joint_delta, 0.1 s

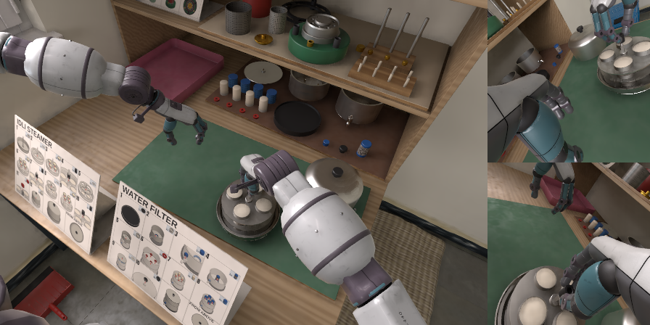R joints 87 48 -76 117 60 -58 22, 644 -48 181, 0 0 -100, 67 74 0, 11, tips 22 41 153, 33 73 154, 9 73 154. L joints 126 63 -122 113 81 -32 10, 674 244 187, 0 0 -100, -73 68 0, 63, tips 21 -16 153, 34 -100 155, 9 -100 155. Torso joints 483. Base. Camera 201 -303 926, 53 34 -77, 58 -82 3

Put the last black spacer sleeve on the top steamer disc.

R496499499498495503500489t500510497i499496499m500494498 L500500500500500500500501t500500500i500500500m500501500 B500500500
